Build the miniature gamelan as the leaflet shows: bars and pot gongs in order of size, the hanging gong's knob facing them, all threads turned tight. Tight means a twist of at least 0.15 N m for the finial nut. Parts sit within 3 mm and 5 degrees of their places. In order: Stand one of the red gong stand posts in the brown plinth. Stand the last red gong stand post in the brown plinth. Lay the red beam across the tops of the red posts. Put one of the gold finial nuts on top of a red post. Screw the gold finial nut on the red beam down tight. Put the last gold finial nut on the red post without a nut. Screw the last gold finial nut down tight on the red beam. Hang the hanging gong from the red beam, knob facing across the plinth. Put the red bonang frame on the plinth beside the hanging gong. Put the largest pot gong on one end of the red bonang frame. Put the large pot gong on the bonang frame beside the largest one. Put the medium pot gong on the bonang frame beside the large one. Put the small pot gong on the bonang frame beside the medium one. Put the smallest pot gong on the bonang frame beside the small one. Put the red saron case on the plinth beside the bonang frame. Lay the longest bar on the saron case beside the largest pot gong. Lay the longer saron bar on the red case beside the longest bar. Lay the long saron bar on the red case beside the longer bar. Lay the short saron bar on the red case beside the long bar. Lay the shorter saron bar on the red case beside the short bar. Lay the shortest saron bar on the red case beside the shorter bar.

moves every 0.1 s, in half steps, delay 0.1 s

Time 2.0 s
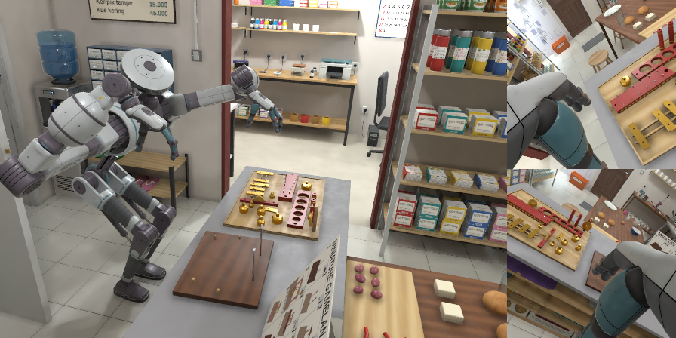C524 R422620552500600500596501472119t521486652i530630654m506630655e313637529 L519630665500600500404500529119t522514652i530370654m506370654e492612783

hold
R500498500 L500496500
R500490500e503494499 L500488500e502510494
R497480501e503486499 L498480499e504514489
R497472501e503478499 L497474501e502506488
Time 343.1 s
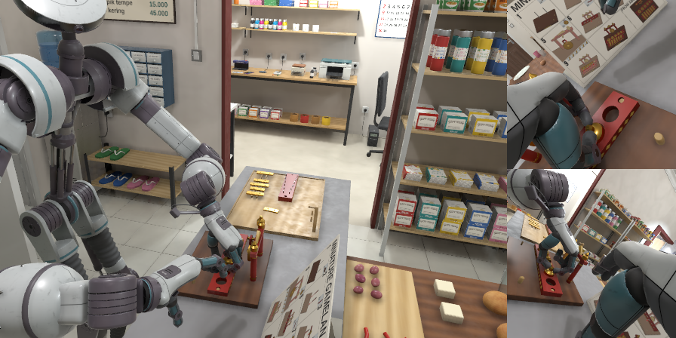C524 R476656415532588535559452565119t521486652i530630654m506630654e339638397 L489677468504600497420505560002t524458632i527427635m509445579e458647599

L500472500i500499500
L502446501
L500426504i499499500m500501506e526472493
L505410515t500500501m500502509e533464498
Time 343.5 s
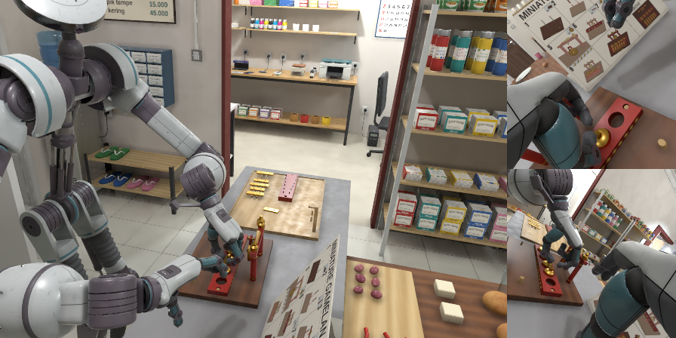C524 R476656415532588535559452565119t521486652i530630654m506630654e339638397 L489667468504600496420506560003t524459632i527426635m509445580e461644598

L511404528502498501500i500499501m500502509e532462506
L518412548502496501500m500500507e527464523
L527428570m500499505e520468548
L535458588499496502500e508478574
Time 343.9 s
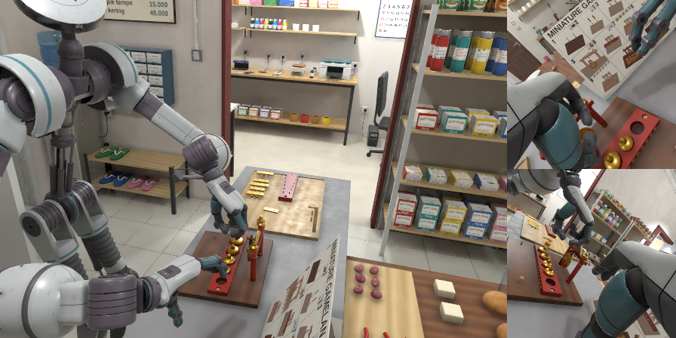C524 R476656415532588536559452565119t521486652i530630654m506630654e339637397 L493648478505600497419506558003t524459633i527425636m509446591e467637603

L539484599e497484591
L540506603502498501500m500500501e486488599
L538518602502496501500e479490601
L539522600
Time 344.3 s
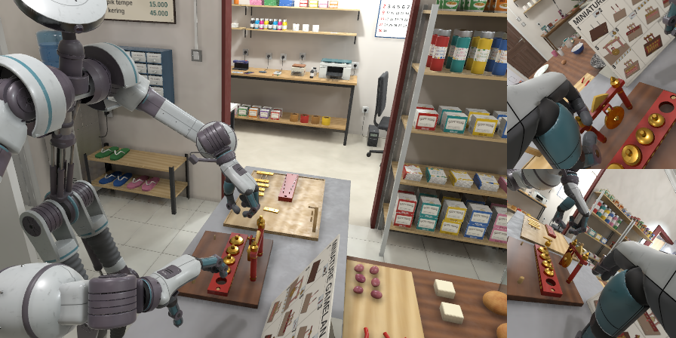C524 R476656415533588535559452565119t521486652i530630654m506630654e339638397 L501647497505600497418506557003t524459633i527425636m509446592e466635619

L539526600
L539526600500496500500t501500500
L537532600
L536540597500496500500e460478588
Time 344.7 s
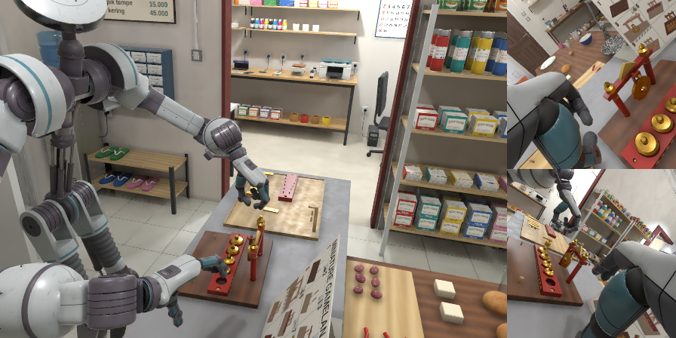C524 R476656415532588535559452565119t521486652i530630654m506630654e339638397 L510654521504600497416505555003t524459633i527425636m509446593e457631645

L535548593
L530558580499498502500
L523566562499498502500
L515564538500498500500
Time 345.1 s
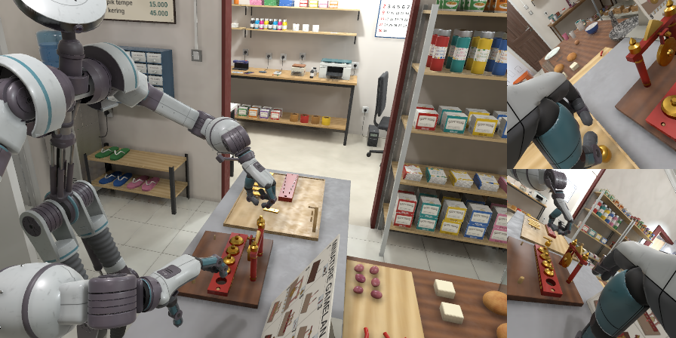C524 R476656415532588535559452565119t521486652i530630654m506630654e339638397 L516666538504600497415505553003t524459633i527425636m509446593e448628660

L508556518
L500536504
L499516502
hold
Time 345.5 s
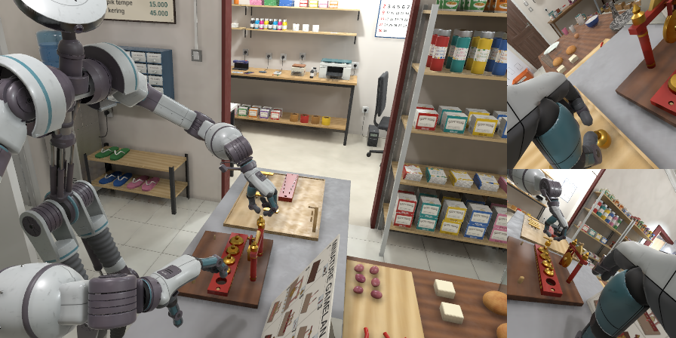C524 R476656415532588535559452565119t521486652i530630654m506630654e339637397 L517674541504600497415505553003t524459633i527425636m509446593e445630661

L500500500
hold
L500508500
L500520500
L501528498
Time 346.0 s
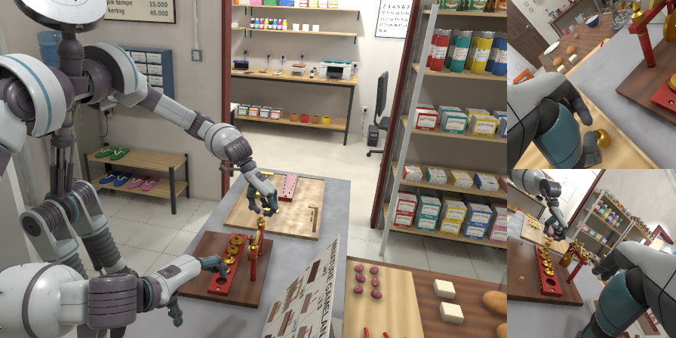C524 R476656415532588535559452565119t521486652i530630654m506630654e339637397 L517675541504600497415505553003t524459633i527425636m509446593e445630661

L501524498
L500514500
hold
L500502500
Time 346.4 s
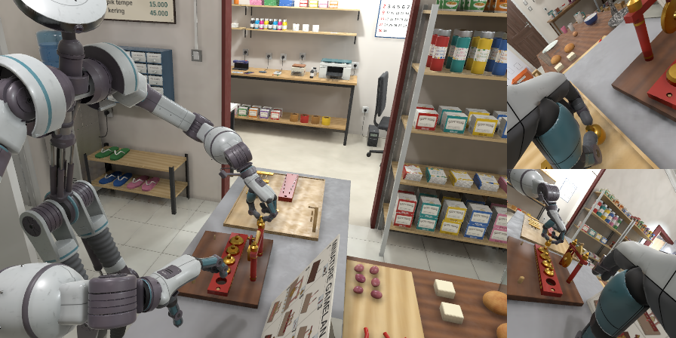C524 R476656415532588535559452565119t521486652i530630654m506630654e339637397 L517679541504600497415505553003t524459633i527425636m509446593e444632661

hold
Lt500501500
Lt499500500i500504500
Lt499500500i501505500
Li500501499
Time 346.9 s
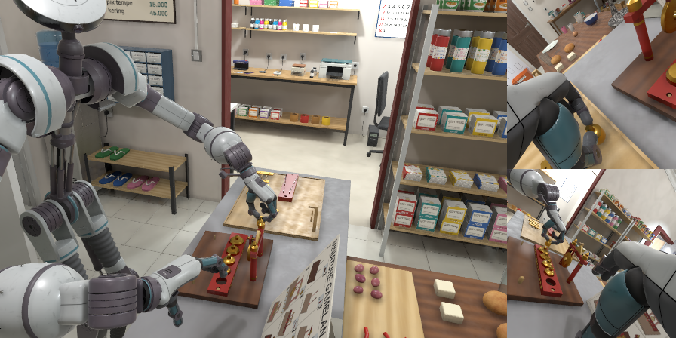C524 R476656415532588535559452565119t521486652i530630654m506630654e339637397 L517679540504600497415505553003t524459633i527426636m509446593e444632661

Lt501496499i501502498m500500499
L499498502i500502498m500500497
L499492502t501496499i500503499m500500496
L502484501i500503499m500500496
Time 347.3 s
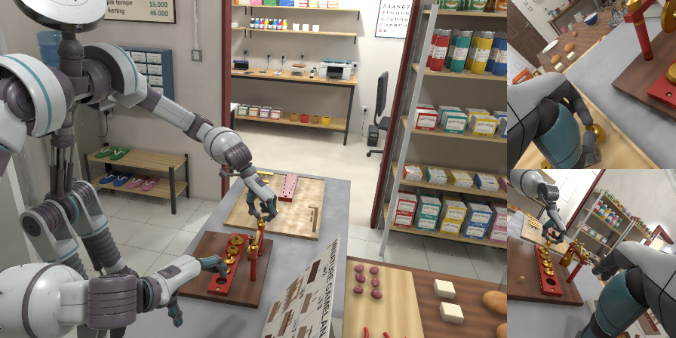C524 R476656415532588535559452565119t521486652i530630654m506630654e339637397 L517679541504600497415505553000t524457633i527427635m509446591e444632661

L501476498t501496498i501504498m500500496e509488504
L501470498t500495498i501505498m500500497e512486502
L500470500m500500497e508488501
L500480500t500495498i501506498m500500497e506492502
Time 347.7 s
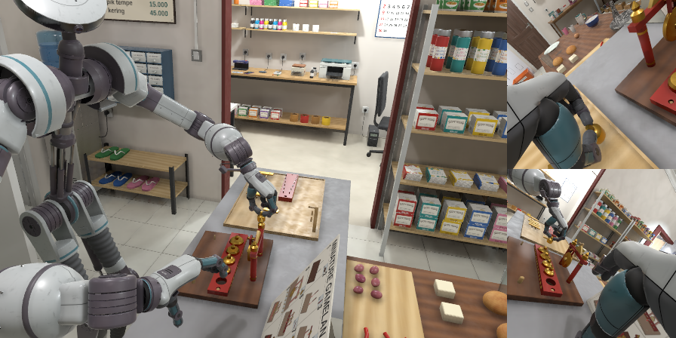C524 R476656415532588535559452565119t521486652i530630654m506630654e339638397 L517674541504600497415505553000t524457633i527428635m509446586e445630661

L500490500t501494498
Lt501493497i501507497m500499498
hold
Lt501492496i501508496m500499498
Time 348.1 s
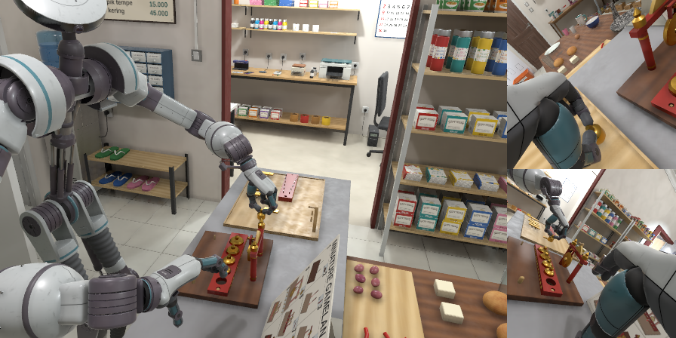C524 R476656415532588535559452565119t521486652i530630654m506630654e339638397 L517672541504600497415505553000t524456633i527428635m509445583e446629661

L500490500
L501472498t501491496i501509496m500500498
L500450496
L495432490
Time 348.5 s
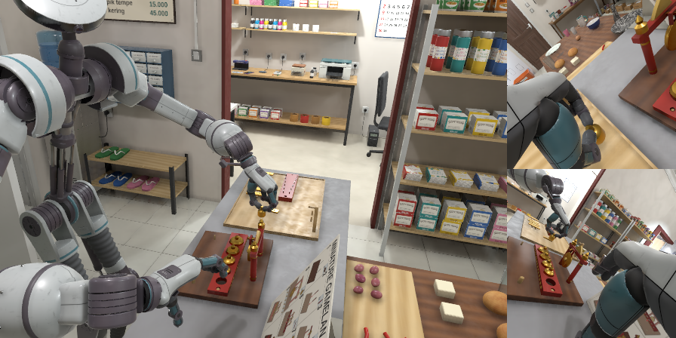C524 R476656415532588535559452565119t521486652i530630654m506630654e339638397 L518668540504600497415505553000t524456632i527429635m509445581e447628661

L491418477t502490496i502509495m500500498
L487412461500502500500
L479424438
L472444421500502500500e548502431
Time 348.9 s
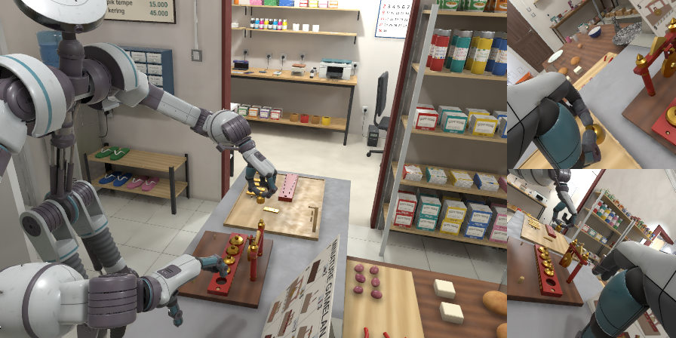C524 R476656415532588535559452565119t521486652i530630654m506630654e339637397 L515650534504600497416506553000t524456633i527429635m509445579e452625657

L467468408500504500500
L467488402
L466508399
L465514401500502500500
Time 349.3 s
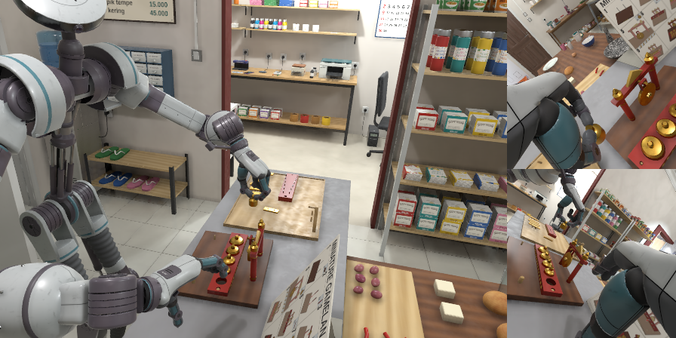C524 R476656415532588535559452565119t521486652i530630654m506630654e339637397 L508645514504600496417505555000t524456633i527429635m509445579e461628641

L465516401500504500500e519524411
L465520401500504500500e516520412
L465520401e510522412
L462520402498502499500e506522410
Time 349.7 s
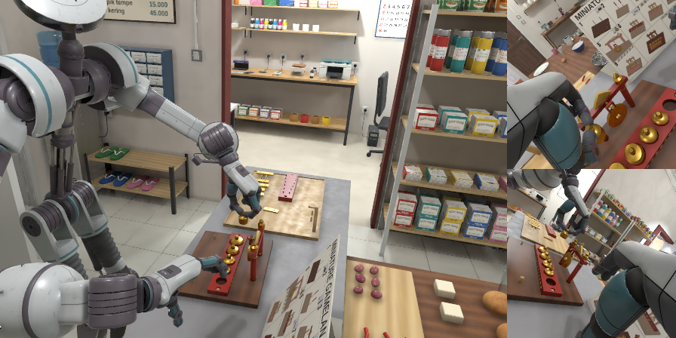C524 R476656415532588535559452565119t521486652i530630654m506630654e339637397 L500649493504600497418505557000t524456633i527429635m509445579e465634621

L464522403498504499500e501520413
L465528405e496518415
L470532411
L472538423498502499500
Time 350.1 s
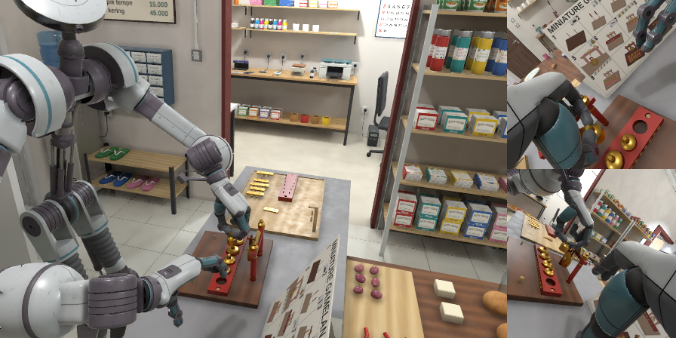C524 R476656415532588535559452565119t521486652i530630654m506630654e339637397 L492655470504600496419505558000t524456633i527429635m509445579e465639597

L475546437
L482546452498502499500
L489548468
L494544483e490512494
